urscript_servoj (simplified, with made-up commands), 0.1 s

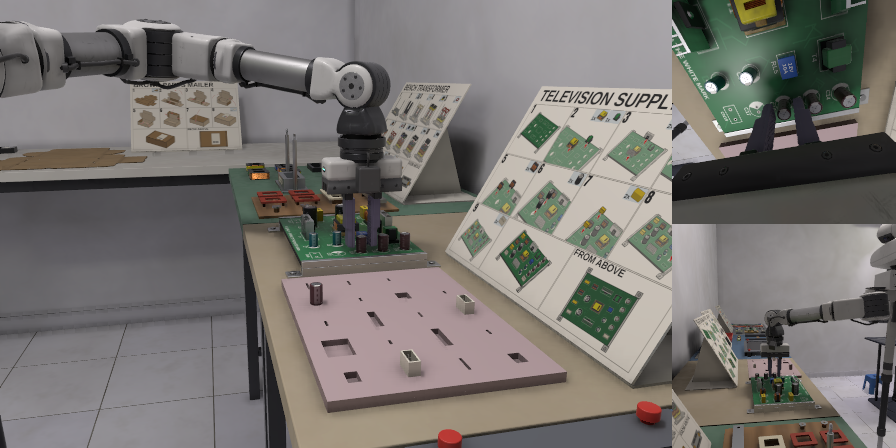R joints -74 95 98 102 86 81 -130, 706 195 44, 0 -1 -100, 98 21 0, 23. Torso joints 612. Base. Camera 659 -623 279, 1 97 -25, 100 -1 0
servoj([-1.2829, 1.6666, 1.7114, 1.7884, 1.5037, 1.4081, -2.2727])
rq_move(201)
set_torso([0.612])
set_base([0.000, 0.000, 0.0000])

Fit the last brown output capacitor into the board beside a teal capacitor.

servoj([-1.2865, 1.6787, 1.6974, 1.7927, 1.4900, 1.4188, -2.2726])
rq_move(187)
set_base([0.000, 0.000, 0.0001])
